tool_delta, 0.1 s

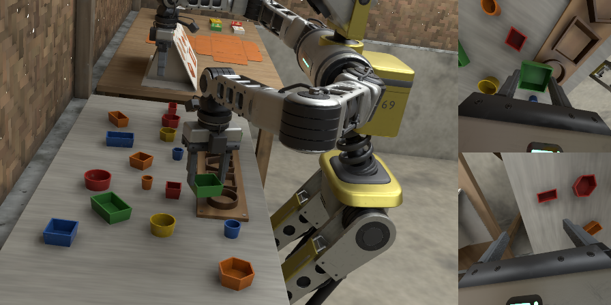R -142 449 1605, 0 100 0, 5 0 -100, 110. L 23 510 1014, 1 100 0, 93 -1 37, 57. Base. Camera 581, 6 40 91, 99 -14 0

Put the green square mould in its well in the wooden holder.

R500500499500500500500 L537534500500501516496 B500500500
